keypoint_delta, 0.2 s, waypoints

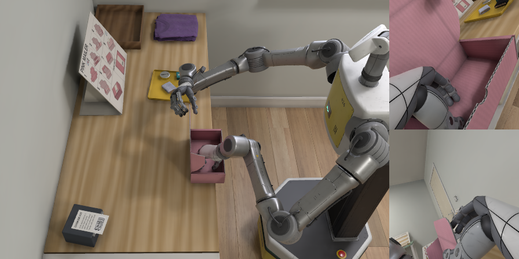R 20 1303 1208, 39 25 -89, -74 -48 -46, 40, tips 14 23 134, 25 79 135, 6 79 135, -12 80 132. L 102 1493 1082, 1 100 -1, 89 -1 -45, 29, tips 15 -28 134, 25 -72 135, 6 -73 135, -12 -74 131. Base. Camera 2292, 2 76 65, 100 -3 0

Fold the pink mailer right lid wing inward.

R504494492491520502493504498t500500499i500500500m500500500r500500500 L500506500506499496498500500t500501499i500497501m501498501r500500500 B500500500
